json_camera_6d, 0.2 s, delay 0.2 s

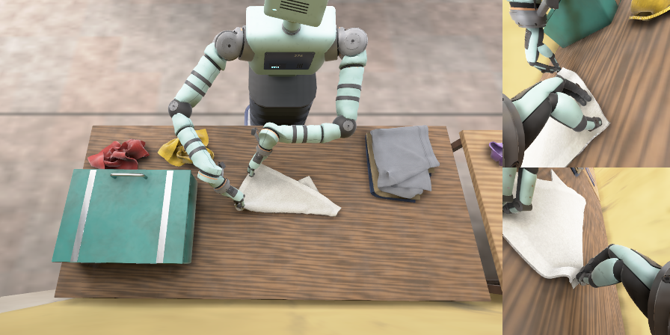R -55 144 1103, 1 56 83, 89 37 -26, 0, tips 11 37 104, 17 36 103, 2 47 106. L 15 3 1186, 2 33 94, 53 -80 28, 35, tips 13 -15 104, 18 -63 105, 4 -63 105. Base. Camera 1135, -1 -33 -94
{"right": {"position": [-0.055, 0.144, 1.103], "rotation": [0.455, -0.742, 0.493, 0.890, 0.371, -0.263], "gripper": 0.000, "thumb": [0.011, 0.037, 0.104], "index": [0.017, 0.036, 0.103], "middle": [0.002, 0.047, 0.106]}, "left": {"position": [0.015, 0.003, 1.186], "rotation": [-0.850, -0.492, 0.188, 0.526, -0.804, 0.277], "gripper": 0.035, "thumb": [0.013, -0.015, 0.104], "index": [0.018, -0.063, 0.105], "middle": [0.004, -0.063, 0.105]}, "base": [0.000, 0.000, 0.000]}

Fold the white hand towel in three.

{"right": {"position": [-0.056, 0.144, 1.103], "rotation": [0.454, -0.742, 0.493, 0.891, 0.371, -0.262], "gripper": 0.000, "thumb": [0.017, 0.070, 0.084], "index": [0.015, 0.020, 0.094], "middle": [0.004, 0.032, 0.098]}, "left": {"position": [0.013, 0.006, 1.188], "rotation": [-0.850, -0.492, 0.188, 0.526, -0.804, 0.275], "gripper": 0.020, "thumb": [0.013, -0.022, 0.105], "index": [0.018, -0.054, 0.106], "middle": [0.004, -0.055, 0.105]}, "base": [0.000, 0.000, 0.000]}
